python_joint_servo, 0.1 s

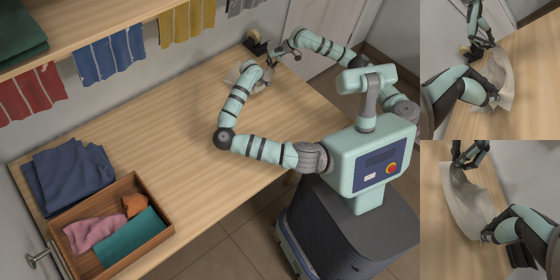R joints 110 30 -52 65 104 -86 24, 680 61 876, 1 0 -100, 55 84 0, 0, tips 13 34 105, 18 38 104, 5 44 105. L joints 82 73 -30 108 112 -94 44, 601 206 883, 0 0 -100, -80 59 0, 0, tips 13 -31 105, 18 -40 105, 5 -42 105. Torso joints 65. Base. Camera -313 839 2052, 51 -24 -83, -40 -91 2
right.servo_j([1.916, 0.516, -0.899, 1.128, 1.811, -1.497, 0.426])
right.gripper.move(0.000)
right.move_thumb(0.013, 0.034, 0.105)
right.move_index(0.018, 0.038, 0.104)
right.move_middle(0.005, 0.044, 0.105)
left.servo_j([1.431, 1.273, -0.529, 1.889, 1.948, -1.638, 0.769])
left.gripper.move(0.000)
left.move_thumb(0.013, -0.031, 0.105)
left.move_index(0.018, -0.040, 0.105)
left.move_middle(0.005, -0.042, 0.105)
torso.move(0.065)
base.move(0.000, 0.000, 0.000)

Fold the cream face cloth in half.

right.servo_j([1.953, 0.545, -0.926, 1.191, 1.793, -1.524, 0.594])
right.move_thumb(0.017, 0.068, 0.085)
right.move_index(0.015, 0.018, 0.092)
right.move_middle(0.004, 0.032, 0.099)
left.servo_j([1.497, 1.295, -0.575, 1.897, 1.919, -1.677, 0.941])
left.move_thumb(0.017, -0.065, 0.086)
left.move_index(0.015, -0.018, 0.091)
left.move_middle(0.004, -0.031, 0.098)
